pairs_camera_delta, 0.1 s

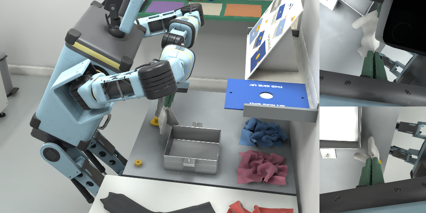R 30 -12 1628, -19 77 61, -97 -6 -22, 2. L 18 -55 1699, -15 90 40, -97 -6 -24, 2. Base. Camera 1041, -2 -84 -53

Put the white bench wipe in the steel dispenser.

R: position x=-10 y=+10 z=-15 rotation rx=-0.4 ry=+2.8 rz=+4.0 grip=-2 | L: position x=-4 y=+9 z=-14 rotation rx=+0.2 ry=+3.4 rz=+4.0 grip=-2 | base forward=+0 left=+0 turn_left=+0.0
